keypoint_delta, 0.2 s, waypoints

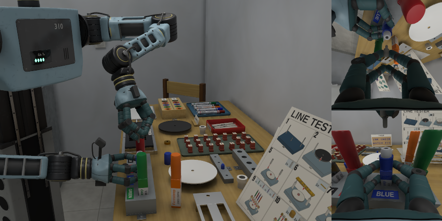R -87 405 769, 98 12 17, 17 0 -99, 19, tips 19 -18 130, 19 17 131, -19 16 130, -19 -18 130. L -75 292 758, 30 86 -41, 81 0 59, 4, tips 19 9 130, 19 -11 131, -19 -6 128, -19 4 128. Base. Camera 487, -1 29 96, 100 2 0

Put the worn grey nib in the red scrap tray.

R501500500502500486497500516t499538477i500449451m500451446r500551443 L504486508496501498503501503t500477487i500535476m500527482r500474482 B500500500
